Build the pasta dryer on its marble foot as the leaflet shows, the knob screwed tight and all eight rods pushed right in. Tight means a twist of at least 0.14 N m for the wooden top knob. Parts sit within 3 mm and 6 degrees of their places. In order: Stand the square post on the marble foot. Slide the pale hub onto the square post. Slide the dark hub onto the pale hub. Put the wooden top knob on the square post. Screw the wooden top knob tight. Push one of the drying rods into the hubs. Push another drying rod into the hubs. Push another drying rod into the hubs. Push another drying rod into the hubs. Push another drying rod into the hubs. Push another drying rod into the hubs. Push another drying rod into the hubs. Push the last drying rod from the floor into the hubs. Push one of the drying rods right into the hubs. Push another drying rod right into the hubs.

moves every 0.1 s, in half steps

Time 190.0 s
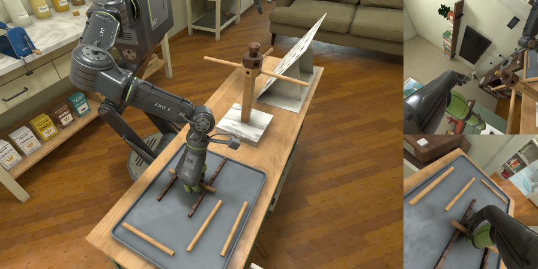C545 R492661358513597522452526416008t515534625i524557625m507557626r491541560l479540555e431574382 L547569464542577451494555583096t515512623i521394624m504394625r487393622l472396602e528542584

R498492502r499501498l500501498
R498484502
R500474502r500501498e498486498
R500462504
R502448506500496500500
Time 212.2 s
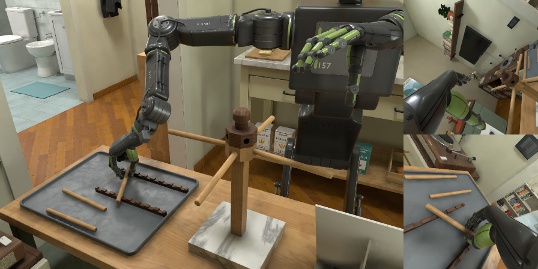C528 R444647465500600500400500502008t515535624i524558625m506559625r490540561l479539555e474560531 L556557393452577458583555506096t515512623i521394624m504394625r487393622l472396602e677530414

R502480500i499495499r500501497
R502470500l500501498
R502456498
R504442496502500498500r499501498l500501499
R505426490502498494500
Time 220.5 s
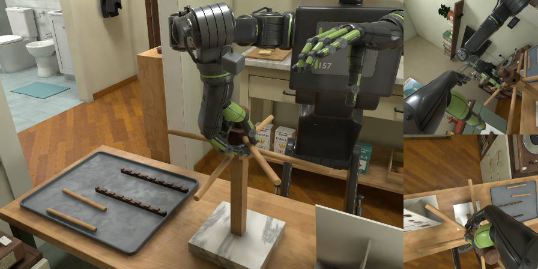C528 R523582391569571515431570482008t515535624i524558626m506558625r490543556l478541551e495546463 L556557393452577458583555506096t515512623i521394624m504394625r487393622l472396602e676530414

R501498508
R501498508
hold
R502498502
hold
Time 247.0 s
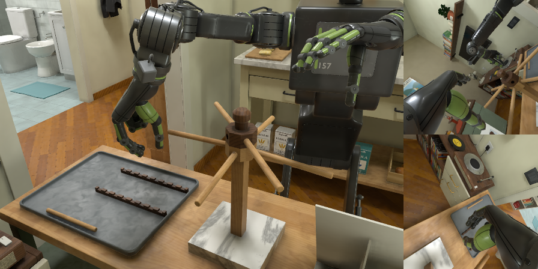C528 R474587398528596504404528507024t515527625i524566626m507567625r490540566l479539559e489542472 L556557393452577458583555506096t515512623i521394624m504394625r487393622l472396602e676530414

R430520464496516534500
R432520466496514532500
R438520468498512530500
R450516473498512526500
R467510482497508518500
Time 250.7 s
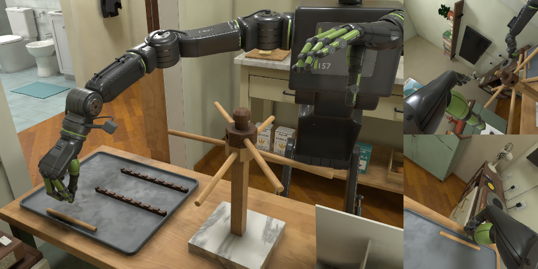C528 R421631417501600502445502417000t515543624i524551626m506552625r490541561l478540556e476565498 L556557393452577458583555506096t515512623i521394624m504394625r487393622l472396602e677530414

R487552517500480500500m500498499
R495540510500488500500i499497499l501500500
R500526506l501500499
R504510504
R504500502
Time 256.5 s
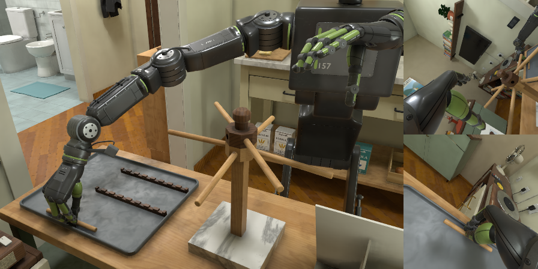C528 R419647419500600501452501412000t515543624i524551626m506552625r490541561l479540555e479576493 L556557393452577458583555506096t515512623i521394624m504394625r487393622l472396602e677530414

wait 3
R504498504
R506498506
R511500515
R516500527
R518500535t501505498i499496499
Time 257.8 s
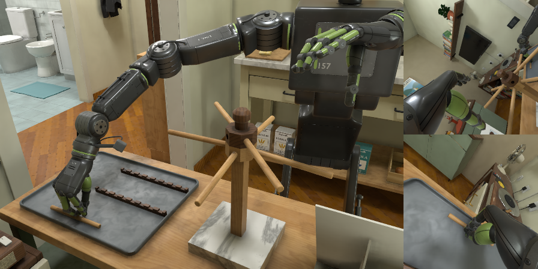C528 R423648426501600502453502412000t514542625i523549625m506551625r490541560l479540555e475573504 L556557393452577458583555506096t515512623i521394624m504394625r487393622l472396602e677530414

Rr500500501
Ri500500499l500500501
hold
R500494502r499500501l500499501
hold
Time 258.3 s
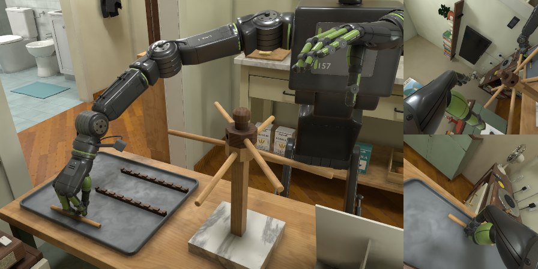C528 R423648426501600502453502412000t514542625i523548625m506551625r490541562l479540556e475573504 L556557393452577458583555506096t515512623i521394624m504394625r487393622l472396602e677530414

Rt501504499i500501500r500500501
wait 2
Ri501501500
hold
Rt500504498l500500501
Ri500502500
R504490502t500501499i501506502m500502500r500500501
R502482502t500494500i501509501m500508501r500500502l501500502
R502474502t500488500i502515501m500513501r500499503l500500502
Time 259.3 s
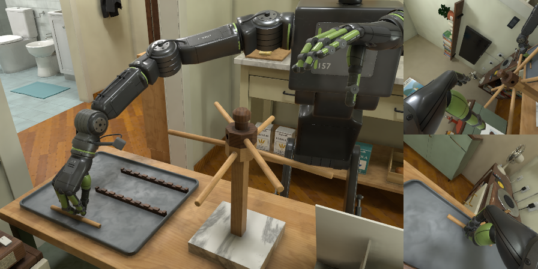C528 R423646426501600502453502412000t514541624i524553626m506554625r490541563l479539557e475572504 L556557393452577458583555506096t515512623i521394624m504394625r487393622l472396602e677530414

R504470500t500487500i501514500m500512500r500500502l500500502
R504470500i500510499m500507500r500500502
R502474502i499504499r500500501
R502482502t501499500i499500499
hold
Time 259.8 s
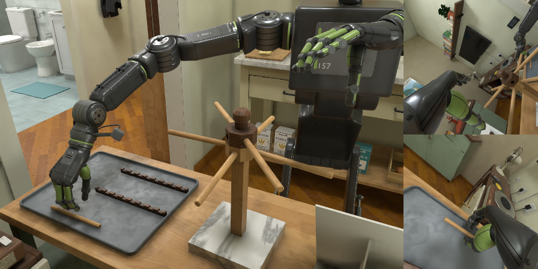C528 R423640426501600502453502412022t514528624i524566625m506565625r490541566l478539559e474570506 L556557393452577458583555506096t515512623i521394624m504394625r487393622l472396602e677530414

hold
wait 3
R504498500
hold
hold
R500504496t500502500i500499500m500497500
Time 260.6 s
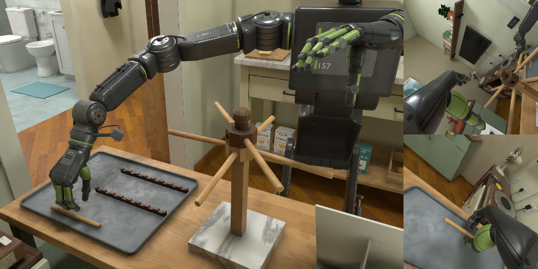C528 R423640425501600502453502412022t515528624i524565625m506565625r490541566l478539559e474570506 L556557393452577458583555506096t515512623i521394624m504394625r487393622l472396602e677530414

R497510490500502502500t500504500i500496500m500495500
R497516486t500504500m500495500
R495518486t500504500i500496500m500495500
R497516492t500503500i500496500m500496500
R502512498t500503500i500496500
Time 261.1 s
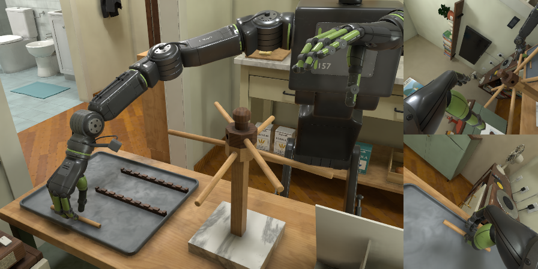C528 R421646422501600502452502412010t515534624i524559625m506558626r490541566l478539559e477574499 L556557393452577458583555506096t515512623i521394624m504394625r487393622l472396602e677530414

R502508502498500502500t500503500
R502504502t500503499i499499500m500497499r500500499l501500499
R504502502t500502500i500499500m500499500r499500500l501500500
R504498502t500502499i499498499m500498499r500500499
Rt500503499r500500497l500500498
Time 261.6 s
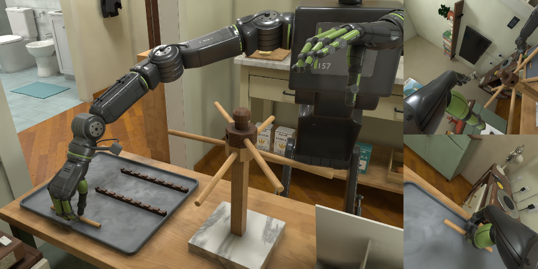C528 R421648422500600501452501412003t515537623i523556625m506555625r490540566l479539559e477575499 L556557393452577458583555506096t515512623i521394624m504394625r487393622l472396602e677530414

Rt500499500i499500500m500501500r500499500l500500501
Rt500502500i500499500m500499500r500500499l500500499
R504496502r500501498l500500498
R504498502i500499500r500500497
R504500502t500498501i501501501m500502501r500500502l500500502
R504502502500500498500r500500502l500500502
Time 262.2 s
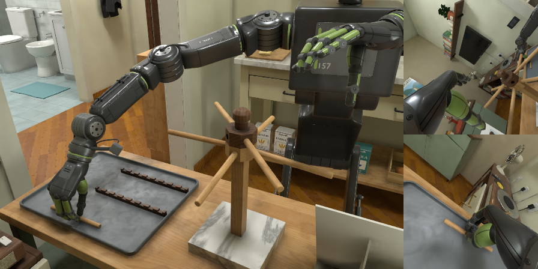C528 R421648422500600501452501412001t515539623i523556625m506555625r490540563l479539557e477575499 L556557393452577458583555506096t515512623i521394624m504394625r487393622l472396602e677530414

R502502502r500500502
R502504502t500498501m500501500r500500501l500500501
R502496502t499497501
R504496502
hold
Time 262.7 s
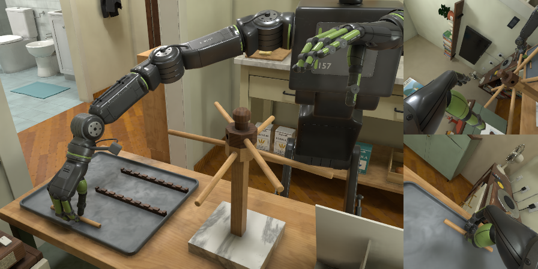C528 R421648422501600501452501412005t515537625i524556625m506557625r490540566l478539559e477575498 L556557393452577458583555506096t515512623i521394624m504394625r487393622l472396602e676530414

hold
hold
hold
Rt500501500
hold
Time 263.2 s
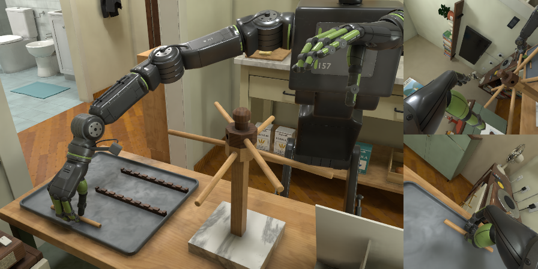C528 R421648422501600501452501412006t515535625i524556625m506557625r490540566l478539560e477575498 L556557393452577458583555506096t515512623i521394624m504394625r487393622l472396602e677530414

hold
R504498502
R507500508
R509500515500498502500
R511500519t501501499
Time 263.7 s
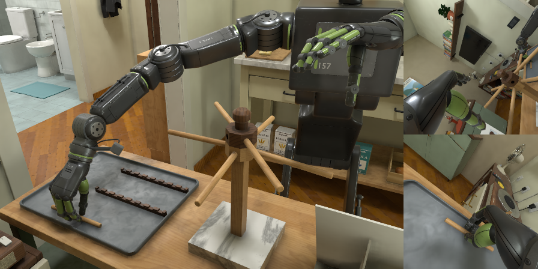C528 R422648423500600501453501412006t514536625i524556625m506557625r490540566l478539560e477575500 L556557393452577458583555506096t515512623i521394624m504394625r487393622l472396602e677530414

R511498519
R511496515
hold
Ri499500500
hold
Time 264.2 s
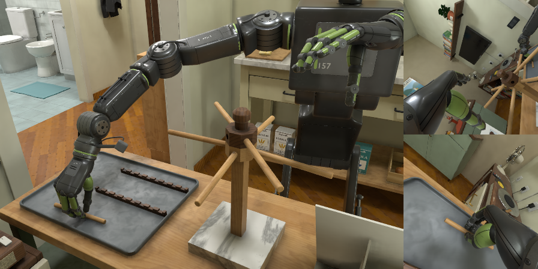C528 R423648426500600501453501412005t515537624i524557626m506557625r490540566l478539560e475574504 L556557393452577458583555506096t515512623i521394624m504394625r487393622l472396602e677530414

Rt500498501i500502500m500502500
R502492502t500491501i500509500m500508500
R502484502t500490500m500508500
R502474502t500493500i500506500
R504470502t500498500
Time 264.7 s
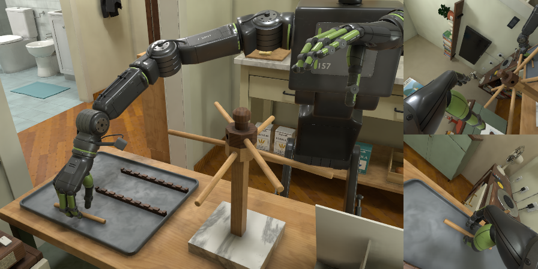C528 R423646426500600501453501412022t515528624i523565625m506565625r490540566l478539560e475572505 L556557393452577458583555506096t515512623i521394624m504394625r487393622l472396602e677530414

R504470502
R502474502
R502482500
R502490500
hold
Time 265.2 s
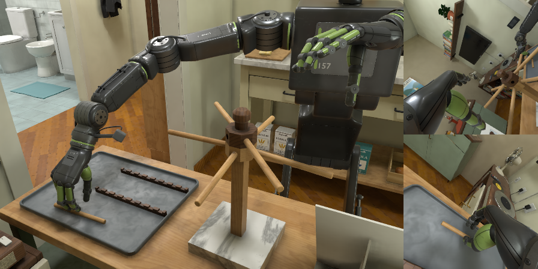C528 R423641426500600501453501412022t515528625i524565625m506565625r490540566l478539560e474570507 L556557393452577458583555506096t515512623i521394624m504394625r487393622l472396602e677530414

R504496502
hold
hold
R496500504
R488508507500498500500
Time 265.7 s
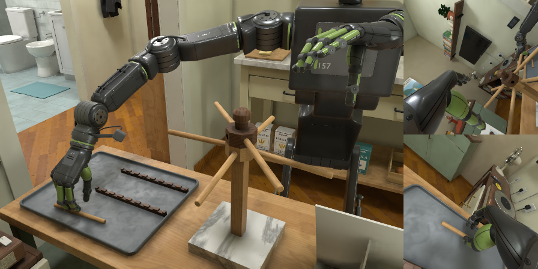C528 R423641426500600501453501412022t515528625i524565625m506565625r490540566l478539560e474571507 L556557393452577458583555506096t515512623i521394624m504394625r487393622l472396602e677530414

R488518507500496498500
R488526507500496500500
R492528507500496500500
R500526504
R504518502
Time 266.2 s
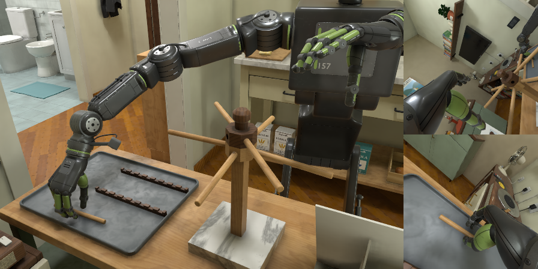C528 R420649427501600501456502410022t515528625i524565625m506565625r490540566l478539560e476576502 L556557393452577458583555506096t515512623i521394624m504394625r487393622l472396602e677530414

R504508502
R502502502
hold
hold
R502504502i500502500
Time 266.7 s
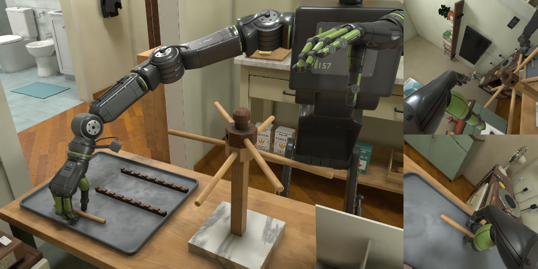C528 R420650427501600501456501410022t515528625i524564625m506565625r490540566l478539560e477577501 L556557393452577458583555506096t515512623i521394624m504394625r487393622l472396602e676530414

R502506504
hold
Rm500501500
Ri501502501
hold
Rt500506500i500498501m500496501
R504506502i500497501
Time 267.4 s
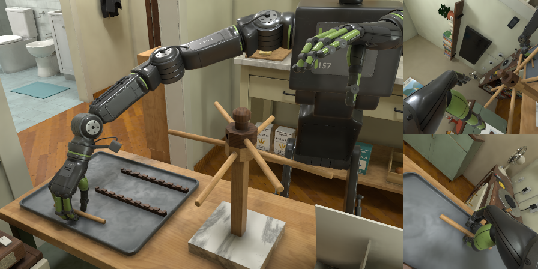C528 R419650427501600500456501410018t515530625i524563625m506564625r490540566l478539560e477577501 L556557393452577458583555506096t515512623i521394624m504394625r487393622l472396602e676530414

Ri500496500m500495500
Rt500505500i500495500m500494500
R504508506502500500500t500505500i500494500m500494500
Rt499505500m500494500
R507508508t499501499i500493499m500500499
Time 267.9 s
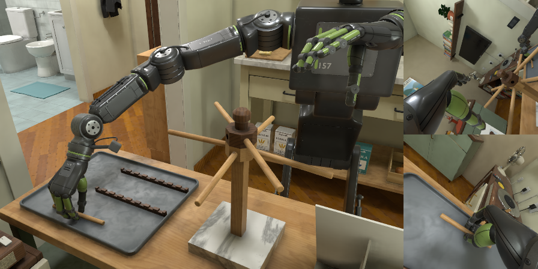C528 R419650427500600500455500410008t515535625i524558626m506558626r490540566l478539560e477577501 L556557393452577458583555506096t515512623i521394624m504394625r487393622l472396602e676530414

Rt500504499i499497499m500497499
Rt500508498i499496499m500496498r500500499l501500498
Rt501509498i499497499r500500497
Rl501500497
Rr500500497
hold
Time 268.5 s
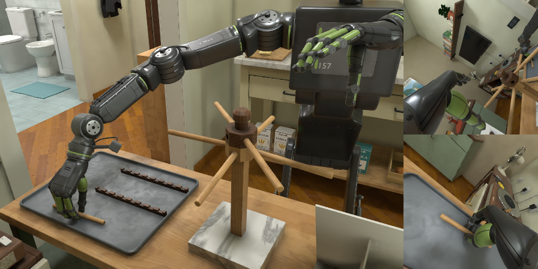C528 R419650427500600500455500410008t515535625i524558626m507558626r490540562l479539556e477577501 L556557393452577458583555506096t515512623i521394624m504394625r487393622l472396602e676530414

Rr500501498l500501498
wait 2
R504504506
R504500506
R504492506
R504484504
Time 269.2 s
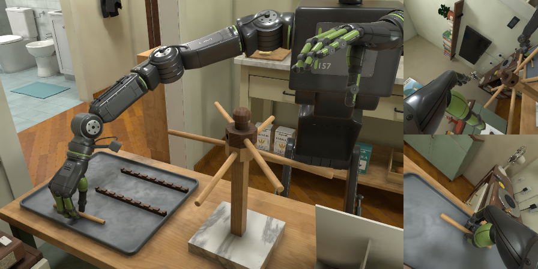C528 R420649427501600501456501410008t515535625i524558626m507558626r490541561l479540555e477577502 L556557393452577458583555506096t515512623i521394624m504394625r487393622l472396602e676530414

R504476502
R504474502
R512478505500496500500
R523482509500490500500
R539488516500480500500
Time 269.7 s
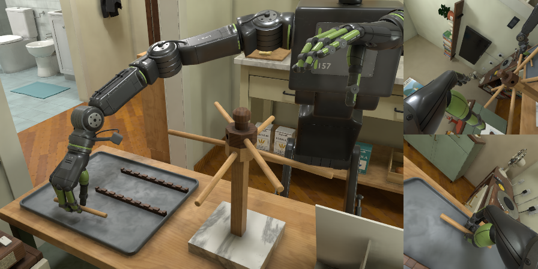C528 R422645428501600501459501409008t515535625i524558626m507558626r490541561l479540555e475573506 L556557393452577458583555506096t515512623i521394624m504394625r487393622l472396602e677530414

R555494520500470500500e493484543
R566496524500464500500e493484543
R568496526500464498500
R568496526500464498500
R566496524500464498500
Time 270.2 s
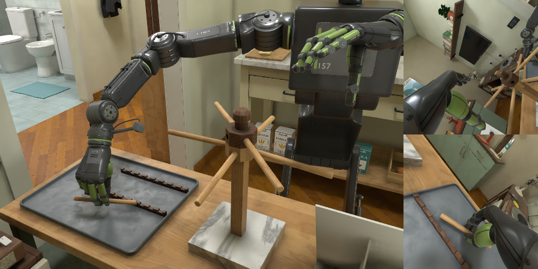C528 R438644434500600501490501401008t515535625i524558626m507558626r490541561l479540555e473569519 L556557393452577458583555506096t515512623i521394624m504394625r487393622l472396602e677530414

R568498524500464498500
R568498524500464498500
R568496524500464500500
R568496526500464500500
R568496526500464498500
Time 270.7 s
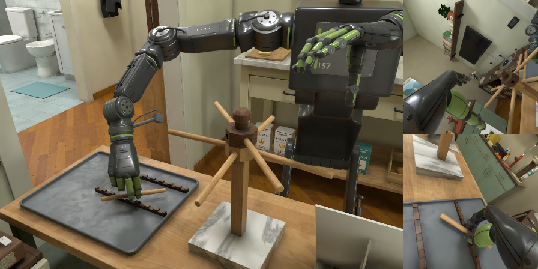C528 R456644440499600501524501403008t515535625i524558626m507558626r490541561l479540555e474567526 L556557393452577458583555506096t515512623i521394624m504394625r487393622l472396602e677530414

R566496526500464498500
R562496522500466498500
R560500522500468498500
R543504515500476500500
R527506510500486500500
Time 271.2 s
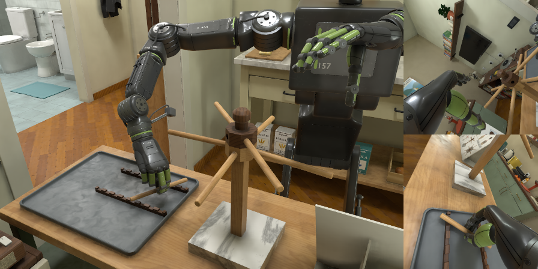C528 R472645445499600500552501415008t515535625i524558626m507558626r490541561l479540555e474565530 L556557393452577458583555506096t515512623i521394624m504394625r487393622l472396602e677530414

R512506505
R504504504
R502502502
hold
hold
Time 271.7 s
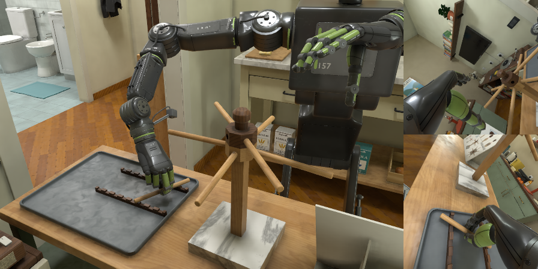C528 R473646446499600501554501416007t515535625i524558626m507558626r490541561l479540555e474565530 L556557393452577458583555506096t515512623i521394624m504394625r487393622l472396602e676530414

Rt501504499i500498499m500498499
R502498502500498500500t501500500i500501500m500499500
Rt500498500i500502500m500502500
Rt500496500i500504500m500505500
Rt500494500i500506500m500507500r500500501l500500501
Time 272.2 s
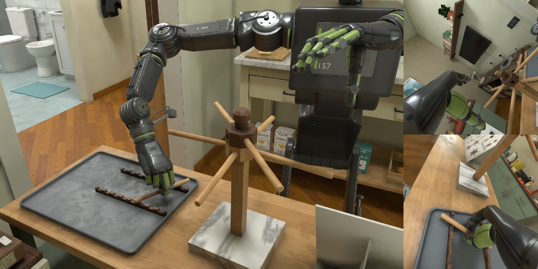C528 R473646446499600501555501416014t516532625i524561626m507561626r490541561l479540555e474566530 L556557393452577458583555506096t515512623i521394624m504394625r487393622l472396602e676530414

Rt500496500i500504500m500504500r500500502l500500502
Rt500499499r500499503
Ri500499499m499499499r500499503l500500502
Rl500500502
Rt499501500r500500502
R496498496
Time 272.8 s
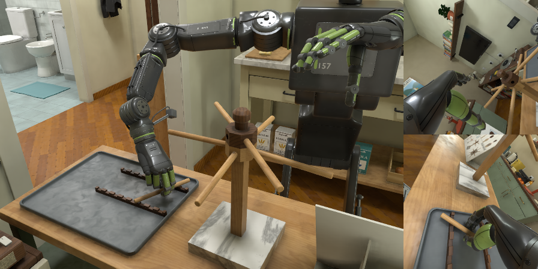C528 R473646446499600501555501416018t516530624i524563625m506563625r491540565l478540558e474566530 L556557393452577458583555506096t515512623i521394624m504394625r487393622l472396602e677530414

R485498491l500499501
R477498485
R473498484
R471498484
R475498484500500498500
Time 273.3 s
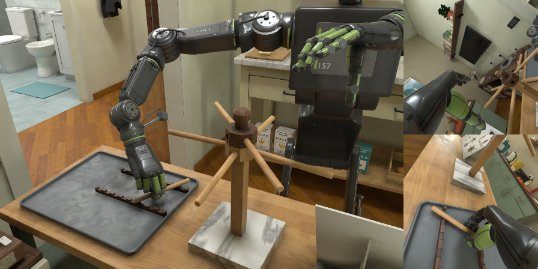C528 R466646442499600501555501416017t515531625i524563625m506563625r491540566l478539559e474569525 L556557393452577458583555506096t515512623i521394624m504394625r487393622l472396602e677530414

R483498489
R494496496
R500496500
hold
hold
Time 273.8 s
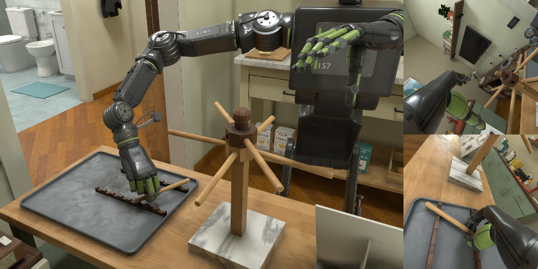C528 R464646440500600500555500416017t515531625i524563625m506563625r491540566l478539559e474570523 L556557393452577458583555506096t515512623i521394624m504394625r487393622l472396602e677530414

Rt500506500i500496501m500496501
hold
Rt500506500i500495500m500495500
Rt500502499i499493499m500494499
Rt500504499i499497499m500498499
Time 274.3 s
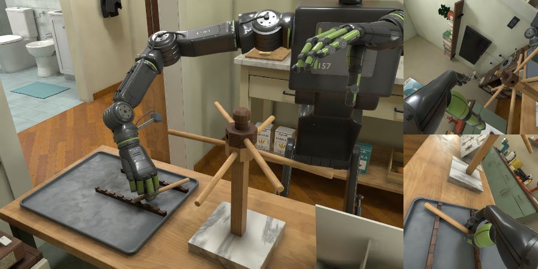C528 R464646440500600500555500416009t515534625i524558626m506558626r491540566l478539559e474570523 L556557393452577458583555506096t515512623i521394624m504394625r487393622l472396602e677530414

Rt501508498i499497499m500498499r499500498l501500498
Rr500500497
Rl501500497
Rt501506498r500500497
hold
